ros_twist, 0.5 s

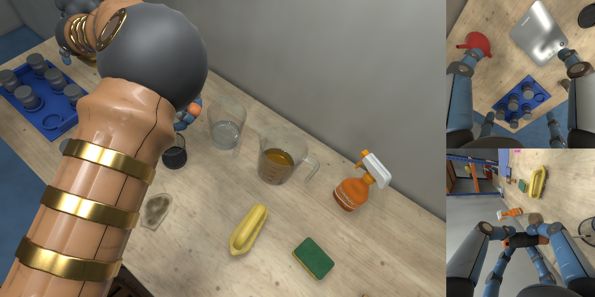R 637 41 276, 27 -83 -49, 58 55 -60, 39, tips 0 -28 178, 31 0 178, -1 30 178, -29 1 179. L 677 440 245, 0 0 -100, 0 -100 0, 195, tips 0 110 179, 110 0 179, 0 -110 179, -110 0 179. Camera 358 -271 823, 41 30 -86, 64 -77 4

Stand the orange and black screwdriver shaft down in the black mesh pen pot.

right_twist: {linear: {x: -0.003, y: 0.009, z: -0.054}, angular: {x: 0.01, y: 0.00, z: 0.00}}
right_gripper: {position: 0.024}
right_thumb: {thumb_x: 0.000, thumb_y: -0.002, thumb_z: 0.001}
right_index: {index_x: 0.000, index_y: 0.000, index_z: 0.000}
right_middle: {middle_x: 0.002, middle_y: 0.000, middle_z: 0.000}
right_ring: {ring_x: 0.000, ring_y: -0.002, ring_z: 0.000}
left_twist: {linear: {x: 0.000, y: 0.000, z: 0.000}, angular: {x: 0.00, y: 0.00, z: 0.00}}
left_gripper: {position: 0.195}
left_thumb: {thumb_x: 0.000, thumb_y: 0.000, thumb_z: 0.000}
left_index: {index_x: 0.000, index_y: 0.000, index_z: 0.000}
left_middle: {middle_x: 0.000, middle_y: 0.000, middle_z: 0.000}
left_ring: {ring_x: 0.000, ring_y: 0.000, ring_z: 0.000}
